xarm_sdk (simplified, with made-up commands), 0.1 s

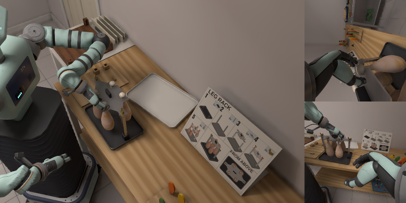R 341 -277 266, -33 50 -80, 84 55 0, 46, tips 12 10 105, 18 68 105, 4 69 105. L 419 47 241, 41 44 -80, -74 68 0, 46, tips 13 -10 105, 18 -69 105, 3 -68 105. Base. Camera 815 -722 1262, -13 62 -77, 98 20 0
right.set_servo_cartesian([341.4, -276.7, 265.6, -179.7, -37.1, 123.1])
right.set_gripper_position(484)
right.move_thumb(12.4, 10.0, 104.7)
right.move_index(18.1, 68.3, 105.5)
right.move_middle(3.6, 68.6, 105.3)
left.set_servo_cartesian([419.4, 46.7, 240.9, -179.7, 36.9, -132.5])
left.set_gripper_position(488)
left.move_thumb(12.7, -9.7, 104.6)
left.move_index(17.9, -68.6, 105.5)
left.move_middle(3.4, -68.4, 105.5)
base.move(0.0, 0.0, 0.0)

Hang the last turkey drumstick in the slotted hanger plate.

right.set_servo_cartesian([341.5, -277.0, 265.5, -179.7, -37.0, 123.1])
right.move_thumb(12.6, 9.4, 104.6)
right.move_index(18.1, 68.5, 105.5)
right.move_middle(3.7, 68.6, 105.2)
left.set_servo_cartesian([416.8, 43.9, 254.5, -179.7, 36.9, -132.5])
left.set_gripper_position(486)
left.move_thumb(12.9, -9.7, 104.5)
left.move_index(17.9, -69.1, 105.5)
left.move_middle(3.4, -67.6, 105.4)
base.move(0.0, 0.1, 0.0)
